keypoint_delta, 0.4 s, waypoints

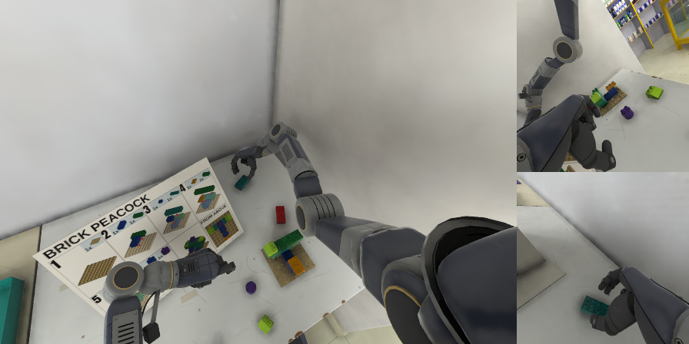R -60 644 523, -19 94 -29, -84 0 54, 46, tips 15 16 124, 23 77 125, 6 77 125, -10 40 66, -21 39 60. L -104 634 150, 32 94 12, -88 34 -33, 29, tips 16 -16 107, 16 -77 107, 6 -44 74, -10 -40 66, -21 -39 59. Base. Head -15 50. Camera 711, 0 77 64, 100 0 0

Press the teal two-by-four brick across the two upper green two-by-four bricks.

R499511500504502501497502506t500500500i500500500m500500500r500500500l501500500 L500500500496502498504498501t500500500i500501500m500500500r500500500l501500499 E501500
